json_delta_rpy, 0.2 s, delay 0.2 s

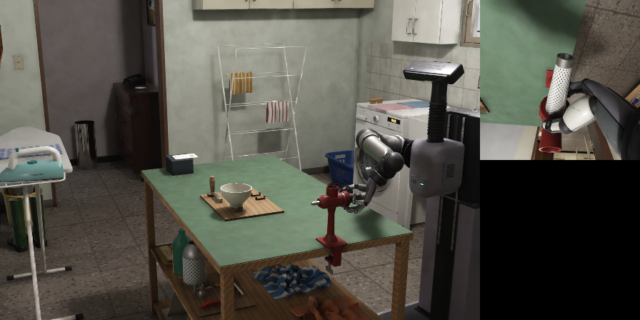R 560 109 151, 72 -65 -23, 4 37 -93, 50, tips 11 8 104, 20 70 105, 5 71 105, -9 34 49. Base. Camera 1716 1601 784, -43 -86 -26, -89 45 -1

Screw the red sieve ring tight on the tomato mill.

{"arm": {"position": {"x": 0.2, "y": -0.1, "z": 0.4}, "rotation": {"roll": 3.3, "pitch": -0.4, "yaw": -0.1}, "grip": 0.43, "thumb": {"thumb_x": 1.0, "thumb_y": 0.4, "thumb_z": 0.6}, "ring": {"ring_x": 0.0, "ring_y": 0.8, "ring_z": -1.7}}}
